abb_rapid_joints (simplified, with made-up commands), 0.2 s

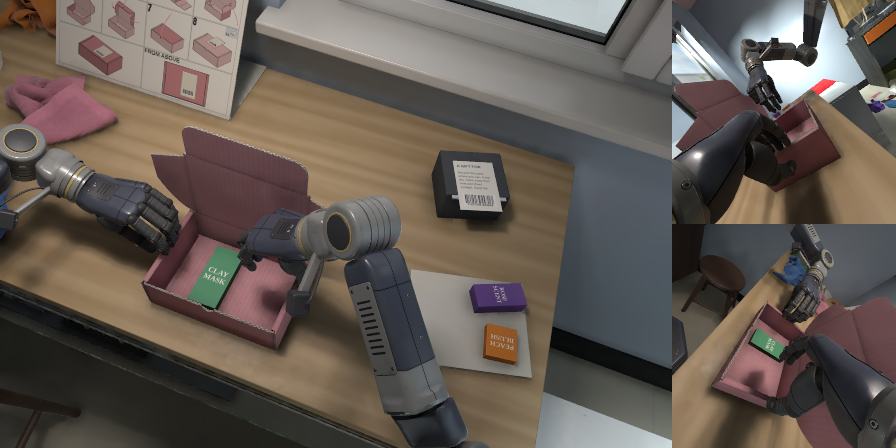R joints 32 54 -62 94 73 -83 -42, 467 -42 117, 10 0 -99, 6 100 1, 61, tips 15 9 124, 24 84 126, 7 85 126, -10 41 65, -22 40 58. L joints 67 57 -88 77 127 -74 -90, 449 162 72, 3 -54 -84, -4 84 -54, 23, tips 15 -28 124, 21 -66 125, 5 -66 125, -12 -67 121, -27 -68 109. Torso joints 529. Base. Camera 122 -223 807, 55 16 -82, 38 -92 8
T_ROB_R: MoveAbsJ [32.4,53.9,-61.7,94.1,73.0,-83.2,-41.6], v10, fine, tool0;
T_ROB_R: g_MoveTo 60.6;
T_ROB_R: Set_thumb [14.9,9.0,124.4];
T_ROB_R: Set_index [24.0,84.5,125.5];
T_ROB_R: Set_middle [6.6,84.7,125.5];
T_ROB_R: Set_ring [-10.1,40.6,65.2];
T_ROB_R: Set_little [-21.8,39.5,58.2];
T_ROB_L: MoveAbsJ [66.5,56.6,-88.1,77.3,127.4,-74.2,-90.3], v10, fine, tool0;
T_ROB_L: g_MoveTo 23.1;
T_ROB_L: Set_thumb [15.2,-27.7,124.1];
T_ROB_L: Set_index [20.8,-65.7,125.3];
T_ROB_L: Set_middle [4.5,-66.0,125.2];
T_ROB_L: Set_ring [-12.3,-66.7,121.3];
T_ROB_L: Set_little [-27.3,-68.3,108.6];
Set_torso [529.1];
Set_base [0.0,0.0,0.0];

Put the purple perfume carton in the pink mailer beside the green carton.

T_ROB_R: MoveAbsJ [41.2,53.3,-60.5,94.8,76.2,-87.4,-45.5], v400, fine, tool0;
T_ROB_R: g_MoveTo 60.9;
T_ROB_R: Set_thumb [15.1,8.8,124.4];
T_ROB_R: Set_index [24.0,84.7,125.5];
T_ROB_R: Set_middle [6.6,84.9,125.5];
T_ROB_R: Set_little [-20.9,39.6,59.0];
T_ROB_L: MoveAbsJ [66.3,56.7,-88.4,77.1,126.9,-74.0,-90.1], v20, fine, tool0;
T_ROB_L: g_MoveTo 20.7;
T_ROB_L: Set_thumb [15.4,-28.3,124.2];
T_ROB_L: Set_index [21.4,-62.8,124.5];
T_ROB_L: Set_middle [4.7,-63.2,125.2];
T_ROB_L: Set_ring [-12.3,-66.8,121.3];
T_ROB_L: Set_little [-27.4,-68.5,108.6];
Set_torso [527.4];
